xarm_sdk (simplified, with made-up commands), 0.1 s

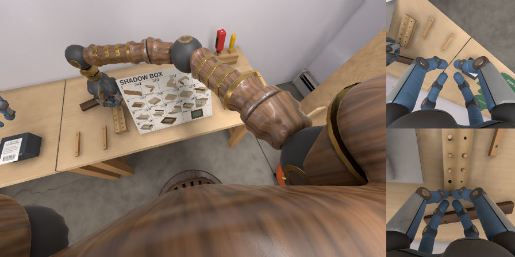R 662 276 76, 0 0 -100, 65 76 0, 17, tips 0 -18 179, 18 0 178, 0 18 179, -18 0 179. L 474 520 338, 0 0 -100, -99 15 0, 28, tips 0 23 179, 23 0 178, 0 -24 179, -24 0 179. Base. Camera 95 -11 742, 41 -11 -91, -26 -97 0
right.set_servo_cartesian([662.2, 275.8, 76.4, -179.8, 0.1, 139.4])
right.set_gripper_position(72)
right.move_thumb(0.0, -17.9, 179.0)
right.move_index(17.9, 0.3, 178.4)
right.move_middle(0.2, 18.2, 179.0)
right.move_ring(-18.4, 0.0, 178.6)
left.set_servo_cartesian([473.9, 519.9, 338.4, 179.9, 0.1, -98.7])
left.set_gripper_position(120)
left.move_thumb(0.0, 23.3, 178.9)
left.move_index(23.2, 0.2, 178.5)
left.move_middle(0.2, -24.0, 178.7)
left.move_ring(-23.8, 0.0, 179.1)
base.move(0.0, 0.0, 0.0)

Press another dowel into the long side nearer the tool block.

right.set_servo_cartesian([661.9, 275.3, 73.3, -179.8, 0.1, 139.4])
right.set_gripper_position(71)
right.move_thumb(0.0, -18.5, 179.0)
right.move_index(18.0, 0.3, 178.4)
right.move_middle(0.2, 17.8, 178.7)
right.move_ring(-18.5, 0.0, 178.6)
left.set_servo_cartesian([474.0, 520.2, 338.2, 179.9, 0.1, -98.7])
left.set_gripper_position(119)
left.move_thumb(0.0, 23.5, 179.0)
left.move_index(23.9, 0.2, 178.8)
left.move_middle(0.2, -24.2, 179.1)
left.move_ring(-24.1, 0.0, 179.3)
base.move(-0.1, -0.1, 0.0)
